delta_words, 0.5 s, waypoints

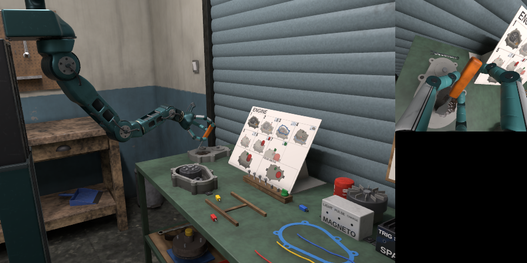R 31 376 1559, 84 53 9, 11 -1 -99, 51, tips 0 -11 154, 39 23 153, -39 23 153. Base. Camera 520, -1 24 97, 100 5 0

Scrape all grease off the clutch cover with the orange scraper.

R right 60 up 7 near 3 tipaway 0 close 15t500517491i496497499m504497500
